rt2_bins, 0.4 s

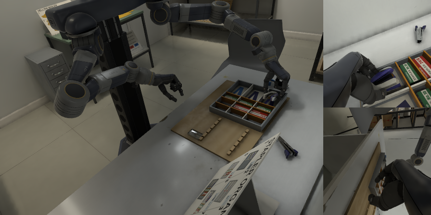R 348 -13 832, 71 4 -71, 0 100 5, 18, tips 15 24 124, 15 70 125, 6 44 74, -10 40 66, -21 39 60. L 661 241 803, 0 -36 -93, -100 -2 1, 23, tips 15 -20 124, 15 -71 125, 7 -44 70, -10 -41 62, -21 -40 56. Base. Camera 914 -574 1397, -62 50 -61, 71 69 -16

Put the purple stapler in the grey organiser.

0 128 128 128 128 128 128 208 128 128 128 128 128 128 128 128 128 128 128 128 128 128 128 128 127 123 128 128 128 193 128 133 129 128 124 129 128 128 128 128 128 128 128 128 128 128 128 128
